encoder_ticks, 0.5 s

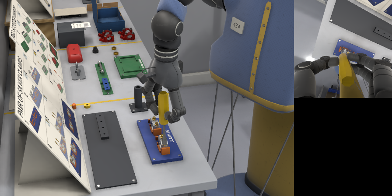R joints 136 4 -122 114 -49 33 -66, 595 110 135, -1 -5 -100, -10 -99 5, 17, tips 0 -20 157, 15 20 160, -15 19 160. Torso joints 515. Base. Camera 1287 977 813, -52 -70 -49, -80 60 -2
3597,2090,664,3347,1486,2422,1293,17,0,-20,157,15,20,160,-15,19,160,515,0,0,2048

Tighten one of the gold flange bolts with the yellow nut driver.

3530,2131,727,3334,1406,2418,1915,3,0,-3,148,15,5,152,-15,4,152,515,0,0,2048
